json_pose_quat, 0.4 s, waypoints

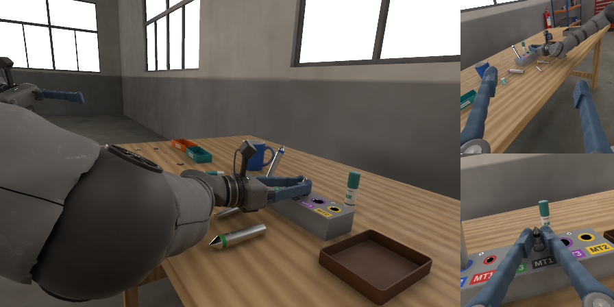R 790 -129 72, 98 -19 -3, -19 -98 0, 11. L 351 332 203, 62 -77 -13, -75 -55 -37, 124. Camera 325 -519 286, 54 80 -25, 83 -55 5
{"right": {"position": [0.790, -0.129, 0.072], "rotation": [0.065, 0.715, -0.067, 0.693], "gripper": 0.011}, "left": {"position": [0.351, 0.332, 0.203], "rotation": [0.167, 0.605, -0.445, 0.639], "gripper": 0.124}}

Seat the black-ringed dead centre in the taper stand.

{"right": {"position": [0.790, -0.128, 0.062], "rotation": [0.064, 0.720, -0.067, 0.688], "gripper": 0.000}, "left": {"position": [0.352, 0.332, 0.203]}}
